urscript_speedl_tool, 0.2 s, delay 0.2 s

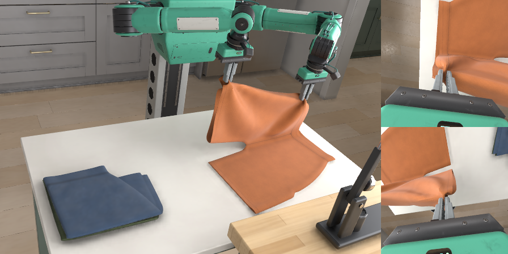R 196 581 1271, -5 100 9, -89 0 -45, 4. L 528 700 1438, -4 100 7, -90 0 -45, 10. Base. Camera 885, 6 53 85, 99 -12 0

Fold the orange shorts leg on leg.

speedl(in_tool([0.002, 0.000, 0.001, 0.00, 0.00, 0.00]), a=5) # right
rq_move(243) # right
speedl(in_tool([0.002, -0.001, -0.001, 0.00, 0.00, 0.00]), a=5) # left
rq_move(243) # left
set_base([0.000, 0.000, 0.00])
